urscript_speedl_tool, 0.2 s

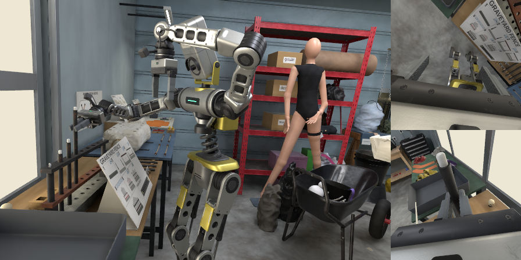R -469 191 959, -28 34 -90, -96 0 29, 15. L -113 35 857, 0 100 0, -55 0 84, 110. Base. Camera 541, 1 17 99, 100 -7 0

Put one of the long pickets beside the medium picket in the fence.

speedl(in_tool([-0.158, 0.000, 0.057, 0.00, 0.00, 0.00]), a=5) # right
rq_move(255) # right
speedl(in_tool([0.000, 0.000, 0.000, 0.00, 0.00, 0.00]), a=5) # left
rq_move(0) # left
set_base([0.000, 0.000, 0.00])
